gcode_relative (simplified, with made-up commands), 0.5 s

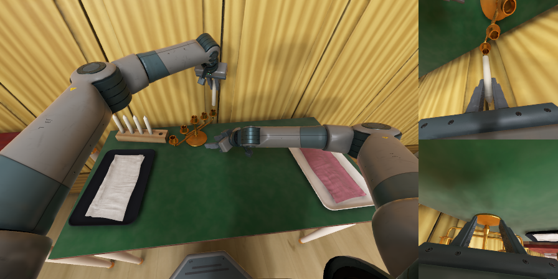R 660 -70 59, 55 50 -67, -67 74 0, 60. L 849 -100 260, 54 -18 -82, 33 94 0, 19. Base. Camera 137 -9 640, 68 -6 -73, -9 -100 0

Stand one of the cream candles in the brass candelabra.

T1 G91 G1 X0.2 Y0.7 Z0.0
T2 G91 G1 X0.3 Y0.7 Z-0.2 A0.0 B0.0 C0.0 S9.7
